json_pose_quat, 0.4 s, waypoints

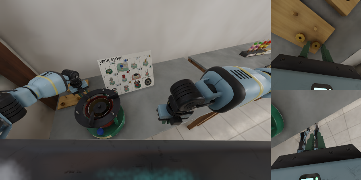R 295 -142 202, 2 1 -100, 6 -100 -1, 12. L 563 405 37, 0 0 -100, 65 -76 0, 38. Base. Camera 136 0 619, 64 0 -77, 1 -100 0
{"right": {"position": [0.295, -0.142, 0.202], "rotation": [0.004, -1.000, -0.030, -0.008], "gripper": 0.012}, "left": {"position": [0.563, 0.405, 0.037], "rotation": [0.002, 0.939, 0.345, 0.001], "gripper": 0.038}, "base": [0.000, 0.000, 0.000]}

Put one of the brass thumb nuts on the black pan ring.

{"right": {"position": [0.295, -0.141, 0.203], "rotation": [0.007, -1.000, -0.029, -0.006]}, "left": {"position": [0.563, 0.405, 0.029], "rotation": [0.002, 0.940, 0.341, 0.005]}}
